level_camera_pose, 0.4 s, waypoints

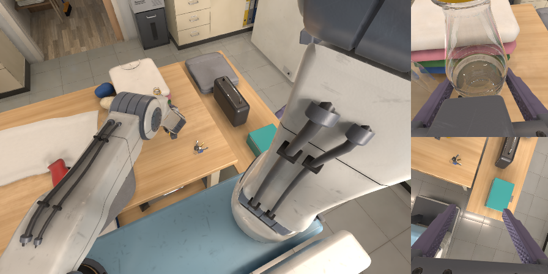R 210 375 342, -15 94 32, 79 -8 61, 80. L -200 726 626, -38 58 72, 89 0 47, 80. Camera 1661, 0 83 55, 100 0 0
R552594335485594532579492561080 L450682406462558572589500547080

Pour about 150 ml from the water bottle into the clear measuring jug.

L450682406462558573589500546072
